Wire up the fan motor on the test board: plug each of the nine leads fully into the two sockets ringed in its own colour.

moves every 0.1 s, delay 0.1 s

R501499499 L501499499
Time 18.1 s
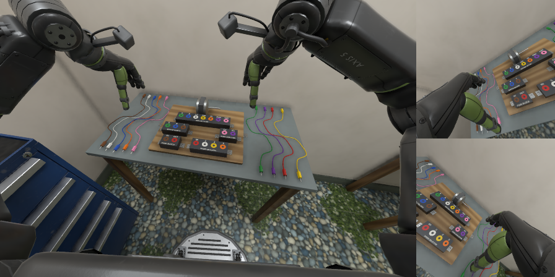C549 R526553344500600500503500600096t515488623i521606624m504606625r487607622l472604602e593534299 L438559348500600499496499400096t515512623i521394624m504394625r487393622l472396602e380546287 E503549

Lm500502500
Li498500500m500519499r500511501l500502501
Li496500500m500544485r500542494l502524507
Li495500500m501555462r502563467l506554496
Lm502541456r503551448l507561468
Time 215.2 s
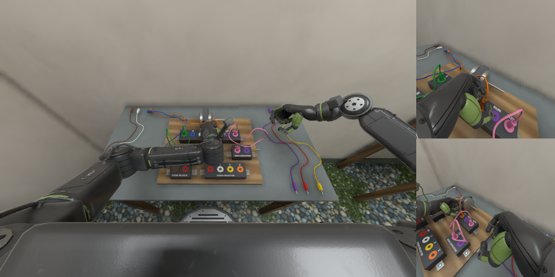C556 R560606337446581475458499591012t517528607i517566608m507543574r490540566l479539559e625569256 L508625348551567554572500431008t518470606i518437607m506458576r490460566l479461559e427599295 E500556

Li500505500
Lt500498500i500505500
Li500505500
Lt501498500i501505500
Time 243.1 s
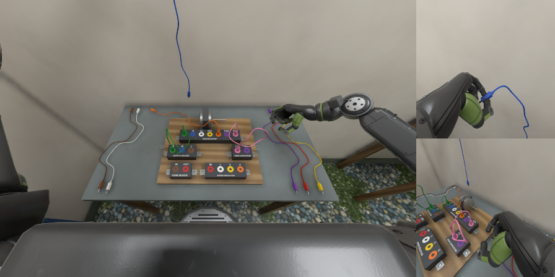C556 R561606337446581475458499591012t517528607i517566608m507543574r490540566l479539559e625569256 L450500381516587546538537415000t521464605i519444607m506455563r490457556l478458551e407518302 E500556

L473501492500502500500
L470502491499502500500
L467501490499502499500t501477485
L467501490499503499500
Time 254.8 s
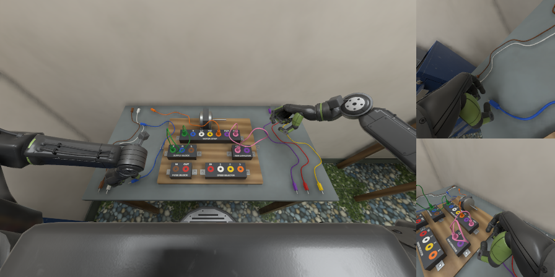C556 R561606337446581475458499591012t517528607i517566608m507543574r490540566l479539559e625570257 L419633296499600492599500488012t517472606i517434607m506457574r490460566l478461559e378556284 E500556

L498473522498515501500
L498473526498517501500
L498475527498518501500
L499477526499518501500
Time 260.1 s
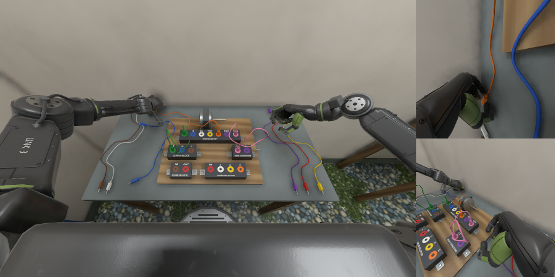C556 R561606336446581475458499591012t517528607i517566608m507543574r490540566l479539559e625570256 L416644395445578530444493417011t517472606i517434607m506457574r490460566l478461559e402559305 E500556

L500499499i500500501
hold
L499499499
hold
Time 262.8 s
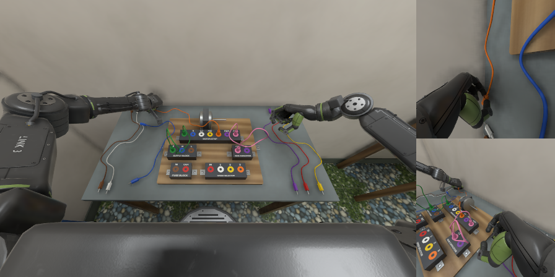C556 R561606336446581475458499591012t517528607i517566608m507543574r490540566l479539559e625570256 L417639394447579529444493417001t518465607i519442608m507456564r490459557l479459551e400556304 E500556

L511449488493499490500t500487492i502513493m500499499r500499499l500499499
L516444484492499487500t501484490i503515491r500498500e485470489
L521446480491499486500t502482488i503517489e485474486
L526449476491499486500t504480486i500519486m500500501l500500501
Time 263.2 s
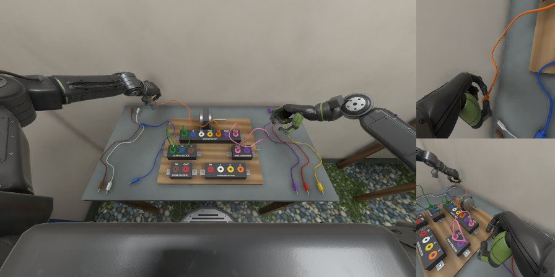C556 R561606336446581475458499591012t517528607i517566608m507543574r490540566l479539559e625570256 L423619390459588522444494417001t517465606i523443608m507455562r490458555l478458550e393542300 E500556

L532455472491499485500t504477484i503522483
L537462467490499485500t505475481i506523481
L541468464490500486500e496487493
L544472463491500486500e498488495
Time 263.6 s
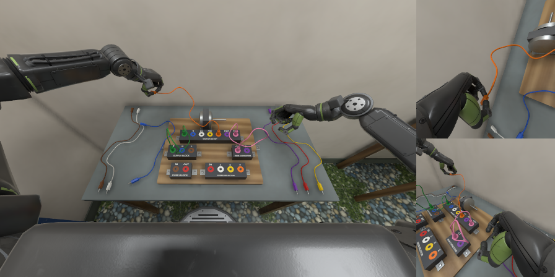C556 R561606337446581475458499591012t517528607i517566608m507543574r490540566l479539559e625570256 L437600378479597509444496417002t516465606i519443608m507455563r490457555l478458551e388534295 E500556

L546478461491499485500e499492497
L547484460491499486500e500496499
L548490459491499486500e503498502
L549493459491499485500t503477483i505521484e505499504
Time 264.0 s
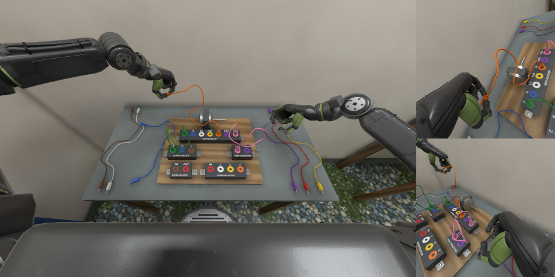C556 R561606337446581475458499591012t517528607i517566608m507543574r490540566l479539559e625570256 L458590361500600496444497417002t518465607i518443608m507455563r490456556l478458551e388530293 E500556

L548497459491500485500t502479485i504519486e506502506
L548500459491500486500i505520486e507504508
L548504459491500486500t502483488i503516489m500500499l500500499e509505510
L547508458491500485500t501487491i502512492e512509512
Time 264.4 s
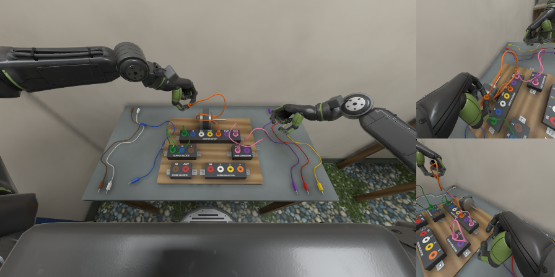C556 R561606337446581475458499591012t517528607i517566608m507543574r490540566l479539559e625570256 L481589343522596484444498417002t517465607i519443608m507455563r490456556l478458551e390530295 E500556

L547512458490500485500t501488492i502512493
L546516460490500485500t502488493l501500500
L545521461490500484500i499512492m500500501l501500501
L543525461490500483500t503487493
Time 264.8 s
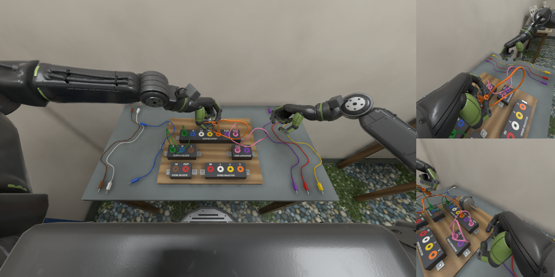C556 R561606337446581475458499591012t517528607i517566608m507543574r490540566l479539559e625570256 L503594325542586471444499417002t516465606i520443608m507455562r490456555l478458550e396536302 E500556

L539529464491499483500t503484490i503515490
L534533468491499484500t503481488i504517488
L527535475492500487500t503479486i504519486
L520536482494500490500t504476484i505521484
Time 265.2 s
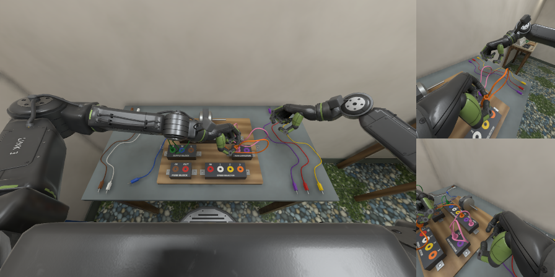C556 R561606337446581475458499591012t517528607i517566608m507543574r490540566l479539559e625570256 L522606309561569460444501417002t518466606i518443608m507455563r490456556l478458551e403563305 E500556

L511531489496499493500t504473481i506525481
L504526494498499495500t503475483i505523483
L500518498t503478486i505521486m500500499
L499510499t503481489i504518489m500499498r500500499l500500499
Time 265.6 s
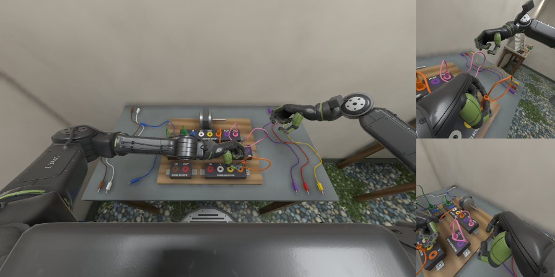C556 R561606337446581475458499591012t517528607i517566608m507543574r490540566l479539559e625570256 L528620303568558456444501417002t517466607i519443609m507455563r490456556l478458551e407582300 E500556

L499504500t502485492i503514492
Lm499500500
Lm500501501l500500501
hold
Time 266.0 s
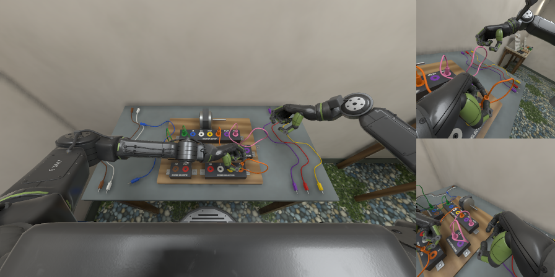C556 R561606337446581475458499591012t517528607i517566608m507543574r490540566l479539559e625570256 L528623304568558456445502417002t517466607i518443609m506454561r490456555l478458550e407584299 E500556

hold
hold
hold
L499500495499503500500
L499501490498506499500
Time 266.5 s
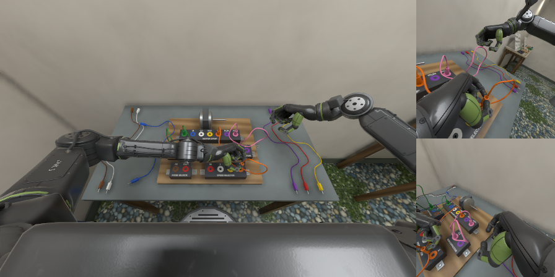C556 R561606337446581475458499591012t517528607i517566608m507543574r490540566l479539559e625570256 L528623304568558456445502417002t517466607i518443609m507455562r490456555l477458551e407584299 E500556

L499502487497508499500
L499502486497509499500
L498501491498506499500
L499500498499503500500
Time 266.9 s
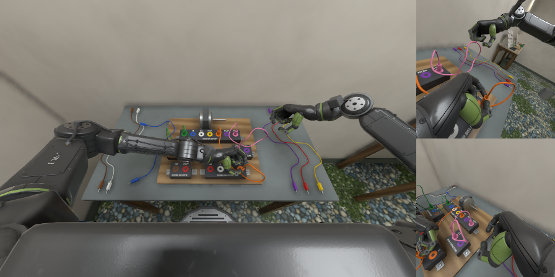C556 R561606337446581475458499591012t517528607i517566608m507543574r490540566l479539559e625570256 L528624298564555446436499423002t517466607i518443609m507455562r490456555l477458551e409577303 E500556

L500498506
L501497512500501500500
L501498512
L501498509
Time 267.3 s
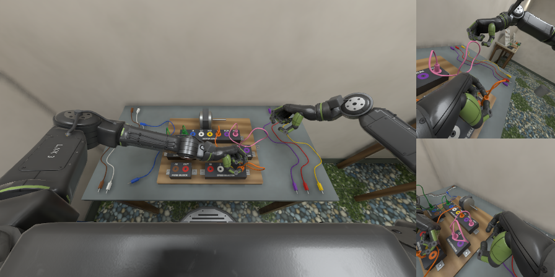C556 R561606337446581475458499591012t517528607i517566608m507543574r490540566l479539559e625570256 L529623301562554444433499425002t517466607i518443609m507455562r490456555l477458551e412571307 E500556

L500498504
hold
hold
hold
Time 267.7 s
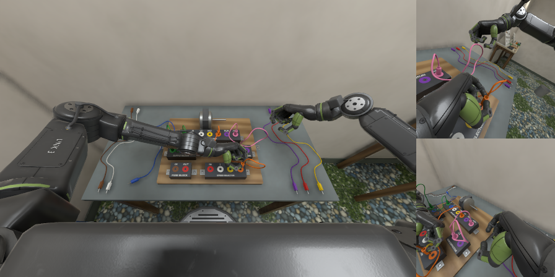C556 R560606337446581475458499591012t517528607i517566608m507543574r490540566l479539559e625570256 L529623303562554443433499426002t517466607i518443609m507455562r490456555l477458551e413567309 E500556

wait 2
L499500499
L500503499
L500505499
L500504499
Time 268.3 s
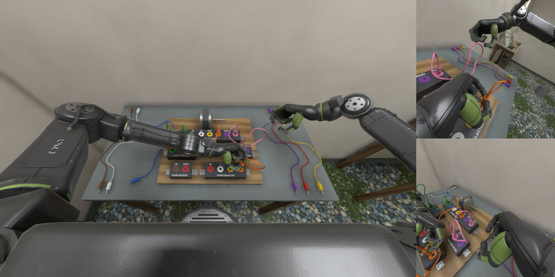C556 R561606337446581475458499591012t517528607i517566608m507543574r490540566l479539559e625570256 L529624303562554443433499426002t517466607i518443609m507455562r490456555l477458551e414568309 E500556

L499503500
L499503500
L499503499
L499502499
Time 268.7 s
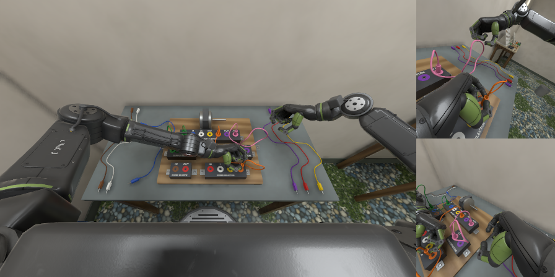C556 R561606337446581475458499591012t517528607i517566608m507543574r490540566l479539559e625570256 L529626303562554443433499426002t517466607i518443609m507455562r490456555l477458551e414569309 E500556

L499502499
L499502499
L499502498
hold
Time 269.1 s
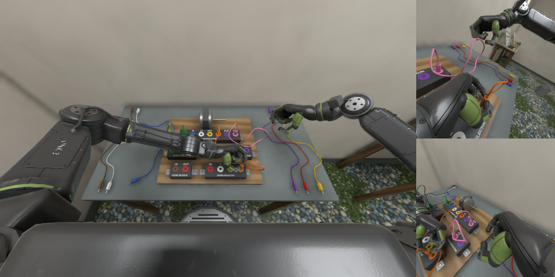C556 R560606337446581475458499591012t517528607i517566608m507543574r490540566l479539559e625570256 L529627303562554444433499426002t517466607i518443609m507455562r490456555l477458551e415570309 E500556

L498501499t503483490i504516489m500500501r500500501l501500500
Lt503480488i504519487
L499500499t503477486i505521485
Lt503477485
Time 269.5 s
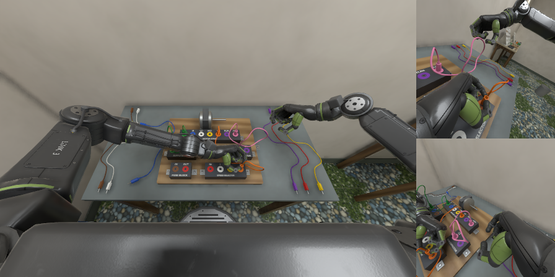C556 R560606337446581475458499591012t517528607i517566608m507543574r490540566l479539559e625570256 L529628303562554444433499426002t517466607i518443609m507455563r490457556l478458551e414570308 E500556

Lt503481489i504518488m500499499r500500499l500500499
L499500499t502485492i503514491
L499502499m500500499
L499504499l501500501
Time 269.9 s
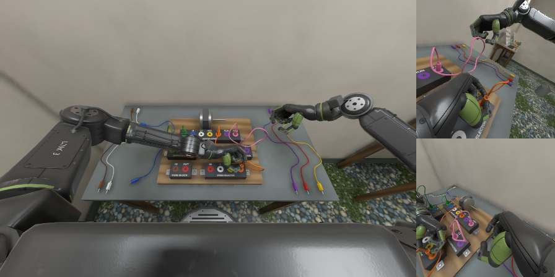C556 R561606337446581475458499591012t517528607i517566608m507543574r490540566l479539559e625570256 L529628303562554444433499426002t517466607i518443609m507454562r490457555l478458550e415570308 E500556

L499504499t503482490i504517489m500501501r500500501
L499503499t503479487i504519486
Lt503477485i505521484
Lt504474483i506523482
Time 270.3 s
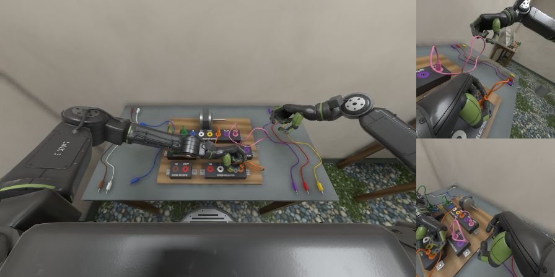C556 R561606337446581475458499591012t517528607i517566608m507543574r490540566l479539559e625570256 L529629304562554444433499426002t518466607i519443609m507455563r490457556l478458551e415571308 E500556

L499502499t504472480i506525479
hold
hold
L499499499
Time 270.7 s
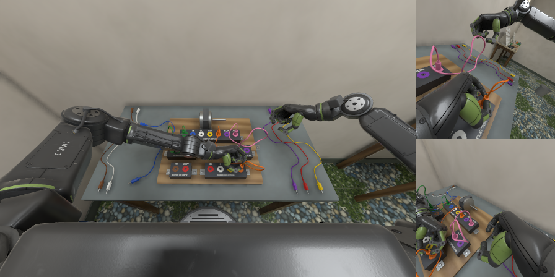C556 R561606337446581475458499591012t517528607i517566608m507543574r490540566l479539559e625570256 L529629304562554444433499426002t518466607i518443609m507455563r490457556l478458551e415571308 E500556

hold
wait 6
Lt503476484i505523483
Lt501489494i502511494
Lt500501500i500499500
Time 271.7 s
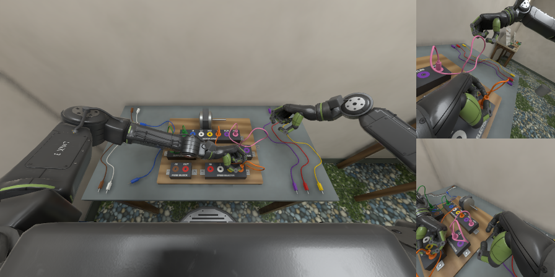C556 R561606337446581475458499591012t517528607i517566608m507543574r490540566l479539559e625570256 L529629303562554444433499426002t518466607i518443609m507455563r490457556l478458551e415571308 E500556

Lt500503500i500497500
Lt500505500i499495500
Lt500506501i499492499m500501504r500502503l500502502
Lt500502499i499495499m500502507r500501503l500501503
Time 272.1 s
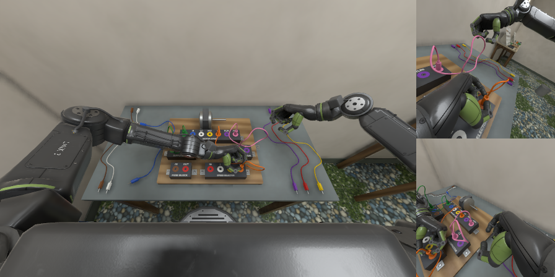C556 R561606337446581475458499591012t517528607i517566608m507543574r490540566l479539559e625570256 L529629303562554444433499426006t517469607i518440609m507455563r490457556l478458551e415571308 E500556

Li500498499m500502507r500502506l501502506
Lt500498499m500500506l500500504
L499499499501500500500m500499505l500500502
L499499498501500501500r500500502l500500502
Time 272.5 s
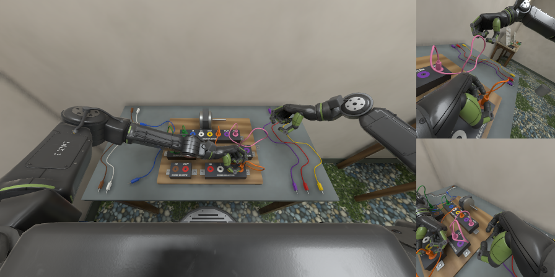C556 R561606337446581475458499591012t517528607i517566608m507543574r490540566l479539559e625570256 L529629303562554444433499426009t517471606i518436608m507457571r490459562l479460556e415571308 E500556

L500495498504500504500r500500502
L500490498507500507500
L500488497508500506500r500500502l500500501
L500490498506500505500
